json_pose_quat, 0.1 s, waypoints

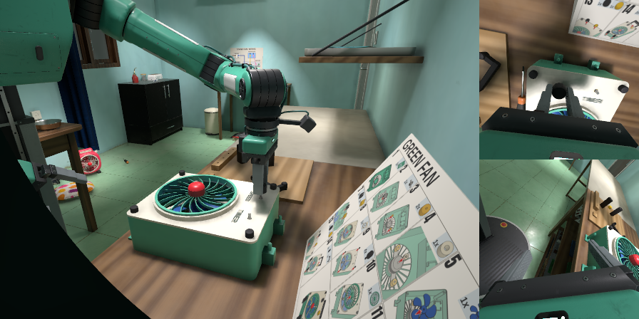R 268 -3 863, -13 81 -57, 60 52 61, 110. L 629 252 881, 0 0 -100, 26 -97 0, 26. Base. Camera 894 -204 1153, -53 76 -37, 82 57 -1
{"right": {"position": [0.268, -0.003, 0.863], "rotation": [0.203, -0.251, -0.849, -0.418], "gripper": 0.110}, "left": {"position": [0.629, 0.252, 0.881], "rotation": [0.001, 0.991, 0.132, 0.001], "gripper": 0.026}, "base": [0.000, 0.000, 0.000]}

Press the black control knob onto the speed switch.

{"right": {"rotation": [0.202, -0.251, -0.849, -0.419]}, "left": {"position": [0.629, 0.253, 0.880], "rotation": [-0.001, 0.991, 0.132, 0.002], "gripper": 0.000}, "base": [0.000, 0.000, 0.001]}
